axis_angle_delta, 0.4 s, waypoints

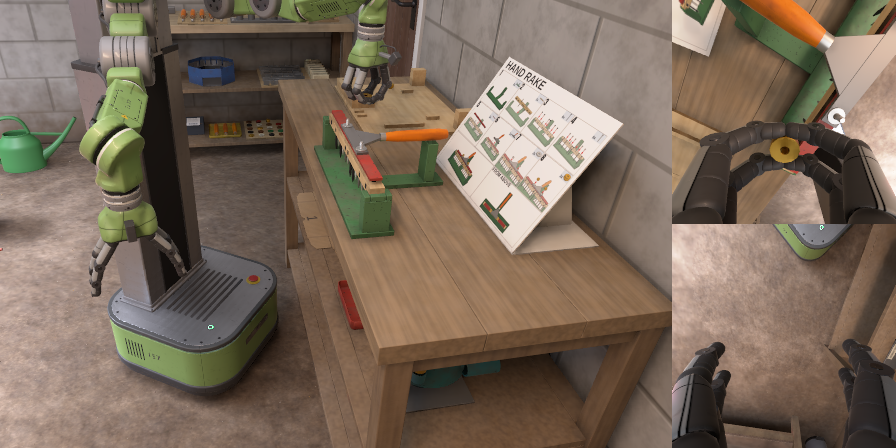R 308 -521 786, 0 0 -100, 67 74 0, 126, tips 18 -74 147, 18 74 147, -18 74 147, -18 -74 147. L 520 64 961, -1 0 -100, -45 -89 0, 0, tips 19 7 130, 18 -5 130, -18 -5 130, -18 5 130. Base. Camera 916 -1105 1399, -31 79 -54, 92 39 4

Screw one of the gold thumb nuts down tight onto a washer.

right position: 0.0 0.0 0.0; rotation: 0.98 -0.18 -0.02 0.1; index: 0.0 0.0 0.0; middle: 0.0 0.0 0.0
left position: 3.1 -14.4 0.0; rotation: -0.01 -0.03 1.00 5.4; thumb: 0.0 -0.5 -0.3; index: 0.0 0.9 -0.5; middle: 0.0 0.9 -0.5; ring: 0.0 -1.0 -0.6
base: 0.0 0.0 0.0
